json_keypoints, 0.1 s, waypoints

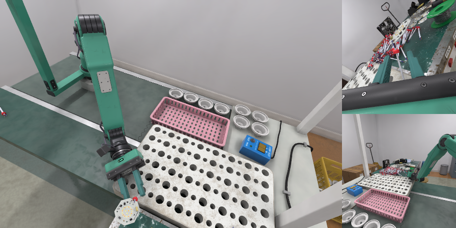R 517 -471 73, 74 -67 -10, -64 -64 -42, 34. Camera 628 -630 599, -19 69 -70, 92 38 12
{"arm": {"points": [428.7, -390.3, 84.1, 534.5, -453.2, 83.9, 499.6, -488.3, 61.2]}}

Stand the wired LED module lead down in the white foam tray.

{"arm": {"points": [428.2, -390.1, 84.8, 538.8, -448.3, 87.7, 494.1, -493.0, 58.6]}}
